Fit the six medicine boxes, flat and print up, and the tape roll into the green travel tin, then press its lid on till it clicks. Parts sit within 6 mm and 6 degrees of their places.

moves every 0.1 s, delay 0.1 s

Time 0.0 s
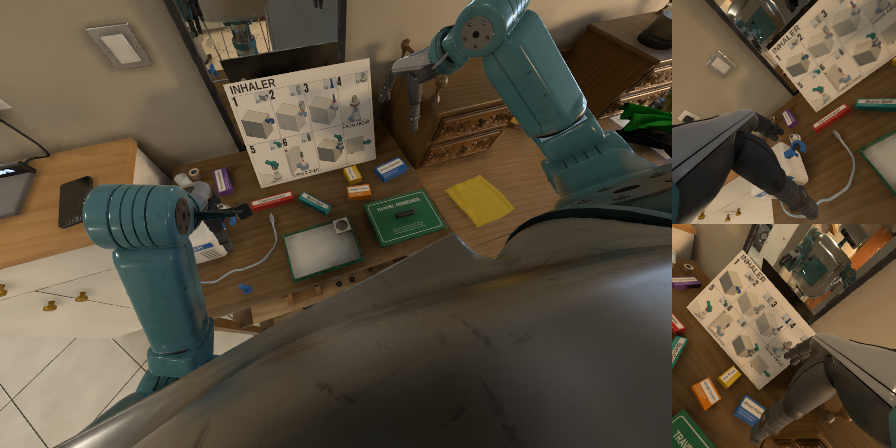C562 R536583365500600500454500589096t515488623i521606624m504606625e600570310 L442601303500600500546500411096t515512623i521394624m504394625e442606235 E472562

hold
B500500497
B500498490
B500497480
B500495470
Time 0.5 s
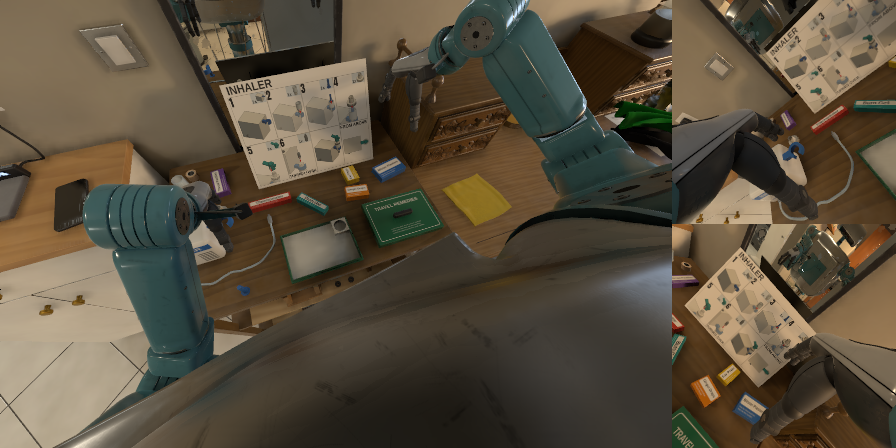C562 R536583366500600500454500589096t515488623i521606624m504606625e601570310 L442601303500600500546500411096t515512623i521394624m504394625e443606235 E472562

B499494461
B499493453
B499491445
B499490438
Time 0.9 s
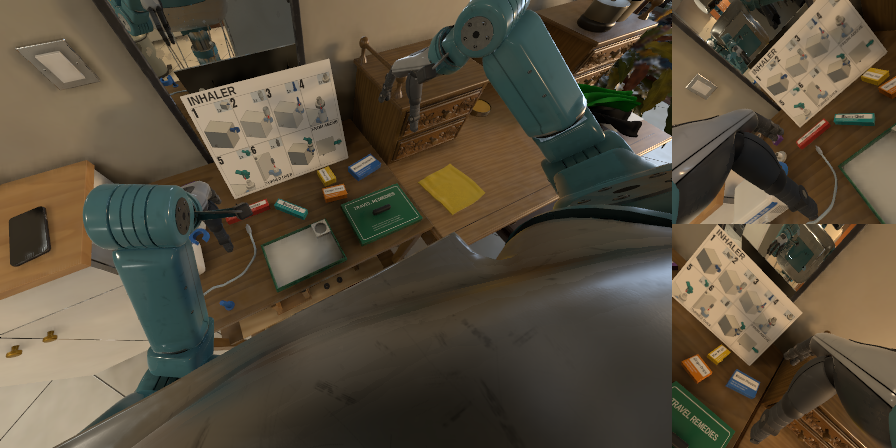C562 R536583366500600500454500589096t515488623i521606624m504606625e598570312 L442601303500600500546500411096t515512623i521394624m504394625e442606233 E472562

B499489432
B499489427
B498489424
B498488422
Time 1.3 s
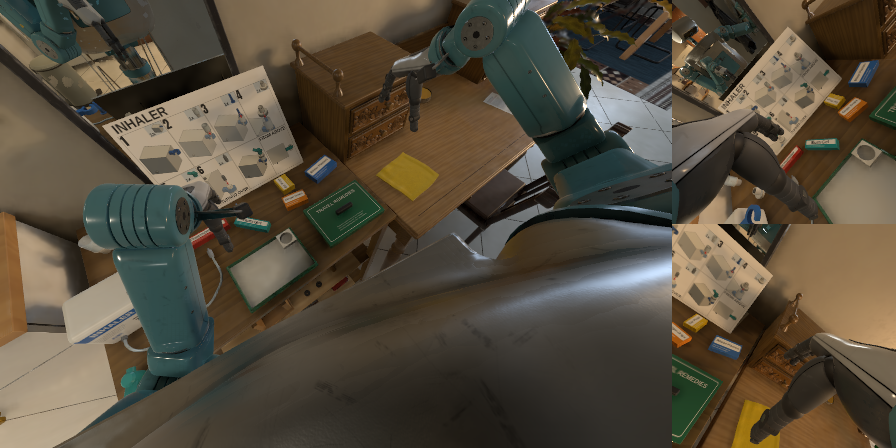C562 R536583365500600500454500589096t515488623i521606624m504606625e600570310 L442601303500600500546500411096t515512623i521394624m504394625e442606235 E472562

B498488422
B499488422
B499488423
B499488426
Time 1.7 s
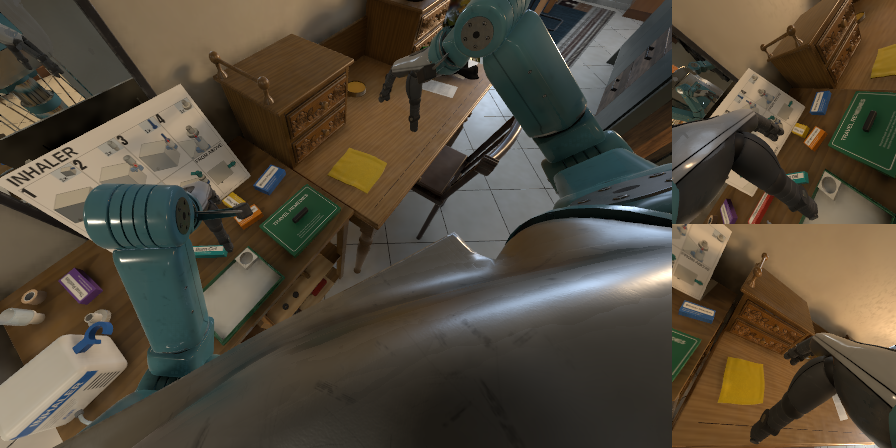C562 R536583365500600500454500589096t515488623i521606624m504606625e600570310 L442601303500600500546500411096t515512623i521394624m504394625e442606235 E472562

B498489431
B498490436
B499491442
B500492450
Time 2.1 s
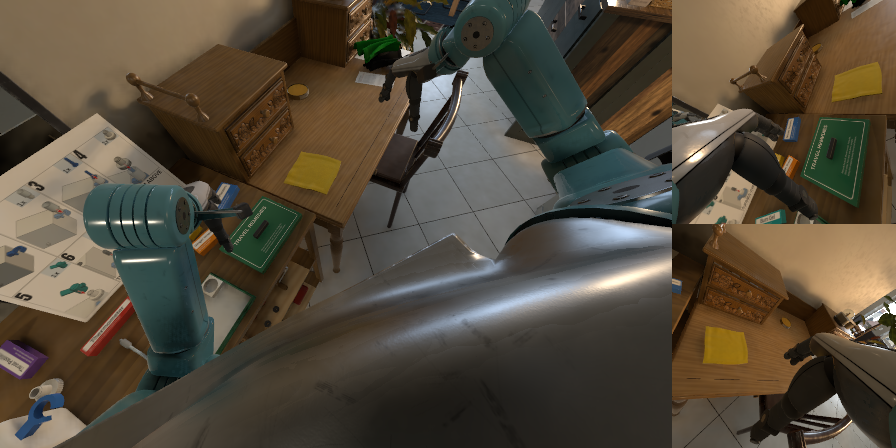C562 R535583365500600500454500589096t515488623i521606624m504606625e600570310 L442601303500600500546500411096t515512623i521394624m504394625e442606235 E472562

B500494458
B499495467
B499496476
B500498486
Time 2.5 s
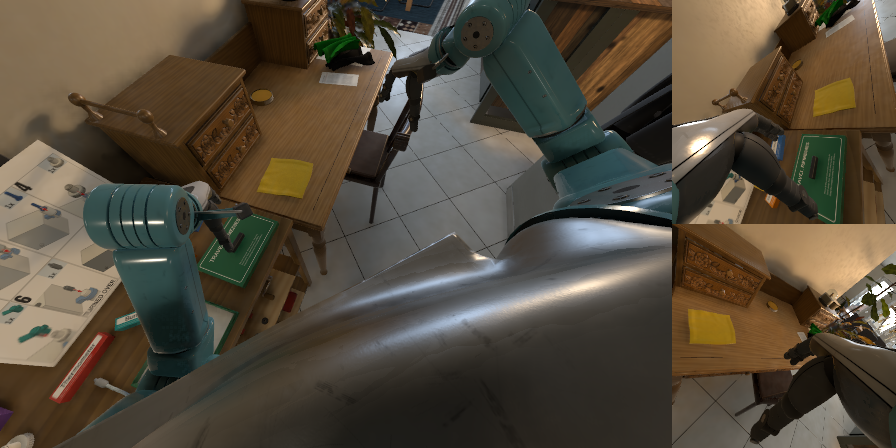C562 R536583365500600500454500589096t515488623i521606624m504606625e599570310 L442601303500600500546500411096t515512623i521394624m504394625e442606234 E472562

hold
hold
hold
hold
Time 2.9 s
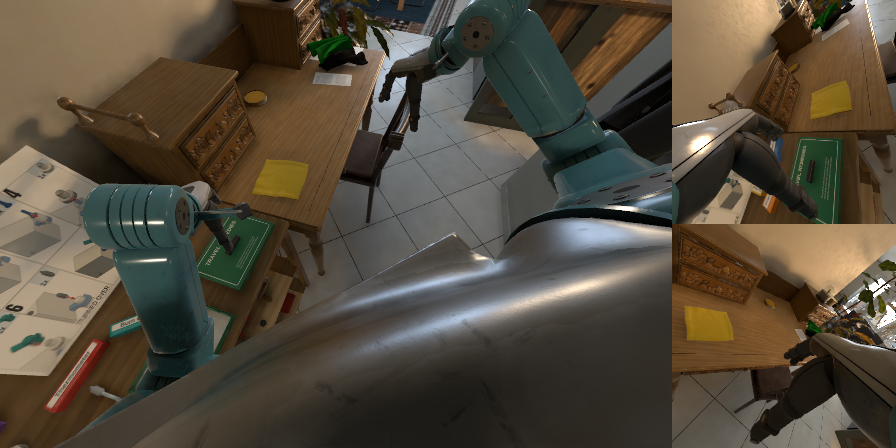C562 R536583365500600500454500589096t515488623i521606624m504606625e601570310 L442601303500600500546500411096t515512623i521394624m504394625e442606235 E472562

hold
hold
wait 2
E503499
E520496
